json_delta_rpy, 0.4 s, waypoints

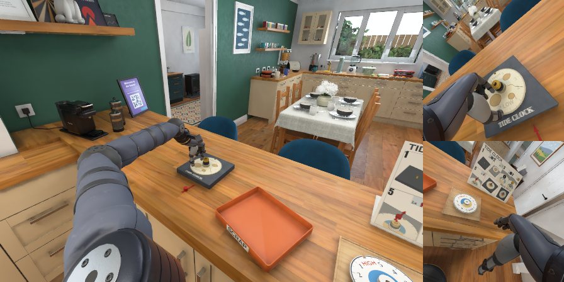R 367 -49 244, 0 0 -100, 100 0 0, 96, tips 15 -12 123, 21 106 124, 4 106 125, -13 107 122, -28 104 102. L 405 765 74, 0 0 -100, -91 -40 0, 29, tips 15 -16 125, 15 -76 125, 6 -44 74, -10 -40 65, -21 -39 60. Camera 94 82 549, 44 78 -45, 87 -49 0

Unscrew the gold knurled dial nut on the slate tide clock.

{"right": {"position": {"x": 1.3, "y": -1.4, "z": -0.3}, "rotation": {"roll": 0.1, "pitch": 0.0, "yaw": -0.1}}, "left": {"position": {"x": 20.7, "y": -28.4, "z": 0.1}, "rotation": {"roll": 0.1, "pitch": -0.1, "yaw": -1.6}, "thumb": {"thumb_x": -0.1, "thumb_y": -0.1, "thumb_z": 0.0}, "index": {"index_x": 0.1, "index_y": -0.5, "index_z": 0.7}, "middle": {"middle_x": 0.0, "middle_y": 0.0, "middle_z": -0.6}, "ring": {"ring_x": 0.0, "ring_y": -0.1, "ring_z": 0.0}, "little": {"little_x": 0.2, "little_y": 0.1, "little_z": 0.0}}}
